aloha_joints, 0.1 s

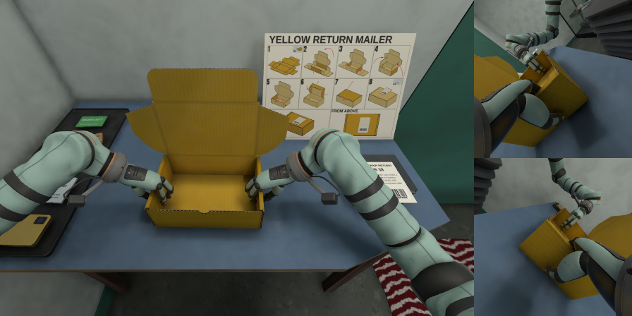R joints 46 30 -22 103 106 -100 -8, 478 -57 825, 0 15 -99, 2 99 15, 5, tips 13 37 102, 18 54 104, 3 54 104. L joints 42 58 -26 105 123 -83 -27, 473 181 829, 1 -16 -99, -4 99 -16, 4, tips 13 -27 104, 19 -43 105, 4 -45 104. Torso joints 172. Base. Head 0 35. Camera 196 1 1285, 67 0 -74, 0 -100 0
[0.731, 1.005, -0.448, 1.836, 2.153, -1.457, -0.467, 0.05, 0.013, -0.027, 0.104, 0.019, -0.043, 0.105, 0.004, -0.045, 0.104, 0.798, 0.518, -0.380, 1.804, 1.848, -1.746, -0.148, 0.06, 0.013, 0.037, 0.102, 0.018, 0.054, 0.104, 0.003, 0.054, 0.104, 0.172, 0.000, 0.000, 0.000, 0.002, 0.612]

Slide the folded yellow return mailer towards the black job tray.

[0.730, 1.005, -0.448, 1.836, 2.154, -1.458, -0.468, 0.00, 0.014, -0.045, 0.097, 0.016, -0.029, 0.099, 0.004, -0.041, 0.102, 0.797, 0.518, -0.378, 1.805, 1.848, -1.745, -0.150, 0.00, 0.014, 0.048, 0.097, 0.017, 0.047, 0.102, 0.004, 0.049, 0.102, 0.172, 0.008, -0.001, 0.000, 0.001, 0.612]
